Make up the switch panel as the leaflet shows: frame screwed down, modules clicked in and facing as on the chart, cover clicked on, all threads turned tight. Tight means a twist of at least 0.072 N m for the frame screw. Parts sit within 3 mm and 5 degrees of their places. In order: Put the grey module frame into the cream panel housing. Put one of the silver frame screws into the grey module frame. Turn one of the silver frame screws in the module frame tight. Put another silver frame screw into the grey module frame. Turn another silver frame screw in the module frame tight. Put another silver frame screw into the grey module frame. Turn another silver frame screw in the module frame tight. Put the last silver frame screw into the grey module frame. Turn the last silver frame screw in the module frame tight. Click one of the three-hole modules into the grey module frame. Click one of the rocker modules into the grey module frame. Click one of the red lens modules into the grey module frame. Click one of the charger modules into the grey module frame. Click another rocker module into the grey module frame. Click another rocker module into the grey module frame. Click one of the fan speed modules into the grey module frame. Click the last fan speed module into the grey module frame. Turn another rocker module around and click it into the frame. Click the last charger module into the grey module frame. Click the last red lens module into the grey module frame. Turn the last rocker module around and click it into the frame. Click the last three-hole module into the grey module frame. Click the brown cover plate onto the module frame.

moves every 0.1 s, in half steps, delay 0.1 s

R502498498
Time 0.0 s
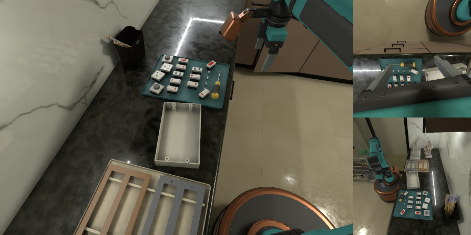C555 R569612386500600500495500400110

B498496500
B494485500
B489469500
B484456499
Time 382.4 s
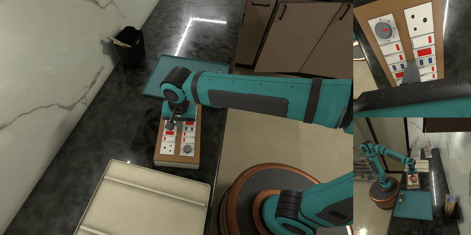C555 R497659344500600500401500510000

R520416498500500500508
R542404498500500500533
R568404499
R590416499500500500540
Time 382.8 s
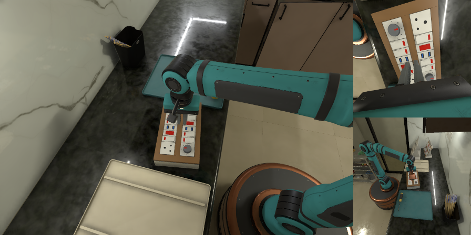C555 R502645344500600500400500510031

R606428497500500500534
R614438496500500500538
R614446497
R610452497500500500504
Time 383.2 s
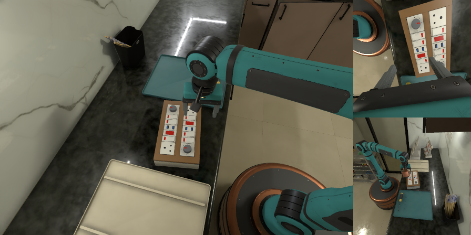C555 R519634344499600500401499510088

R596458498
R582464500
R564472499
R548478499
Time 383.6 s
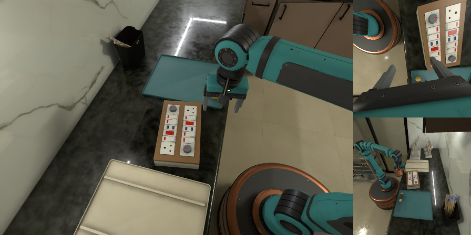C555 R533628344499600500401499510090

R530486499
R516492498
hold
hold
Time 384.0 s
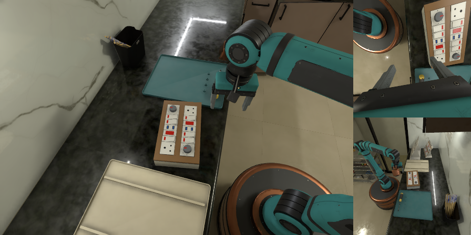C555 R537627344500600500401500510090

hold
hold
hold
hold
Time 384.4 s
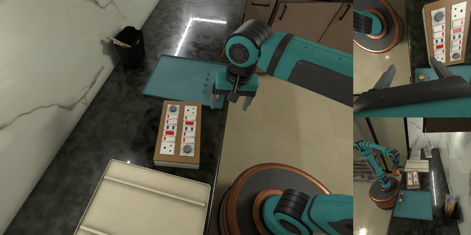C555 R537627344500600500401500510090

hold
hold
hold
hold
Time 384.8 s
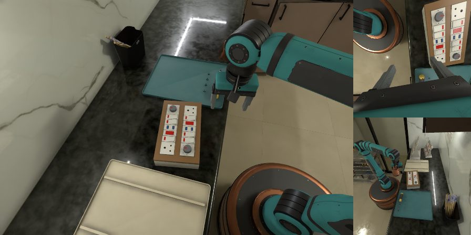C555 R537627344500600500401500510090

done
